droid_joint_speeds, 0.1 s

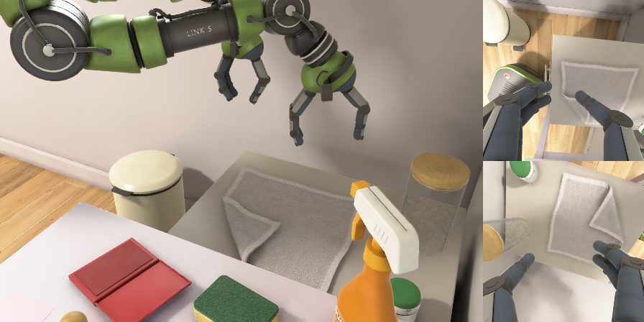R joints 21 8 92 -16 -56 -157, 555 -439 232, 8 -7 -99, -76 64 -10, 89, tips 0 -54 146, 12 53 147, -12 53 147. L joints -39 27 63 18 -53 152, 539 -189 218, 0 0 -100, 48 -88 0, 35, tips 0 27 146, 12 -26 146, -12 -26 146. Torso joints 656. Camera 21 -938 639, 47 69 -55, 82 -57 0

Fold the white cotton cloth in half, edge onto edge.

[0.00, -0.01, 0.04, 0.00, -0.03, -0.01, 0.29, 0.000, 0.000, 0.000, 0.000, 0.000, 0.000, 0.000, 0.000, 0.000, 0.00, 0.02, -0.03, 0.00, 0.00, 0.00, 0.72, 0.000, 0.000, 0.000, 0.000, 0.000, 0.000, 0.000, 0.000, 0.000, -0.090]
